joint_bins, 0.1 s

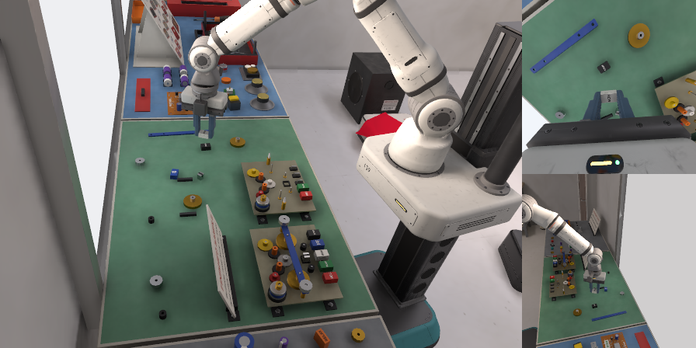R joints 26 40 93 0 48 -82, 579 -256 88, -1 0 -100, -83 55 1, 27. Torso joints 531. Base. Camera 852 659 730, -35 -69 -63, -92 37 10

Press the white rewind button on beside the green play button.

127 123 137 128 123 154 3 128 128 128 128
